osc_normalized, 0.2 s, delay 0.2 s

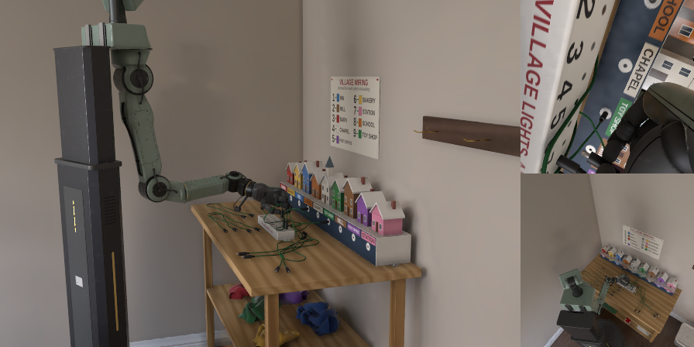R 512 -326 88, -34 -89 -31, 94 -34 -6, 0, tips 23 42 129, 25 65 131, 8 54 76, -13 52 67. Base. Camera -1096 -1793 613, 70 69 -17, 70 -71 -2

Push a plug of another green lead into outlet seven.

[-0.001, 0.002, -0.016, 0.000, 0.000, 0.000, 0.99, 0.000, 0.000, 0.000, 0.000, 0.000, 0.000, 0.000, 0.000, 0.000, 0.000, 0.000, 0.000, 0.000, 0.000, 0.000]
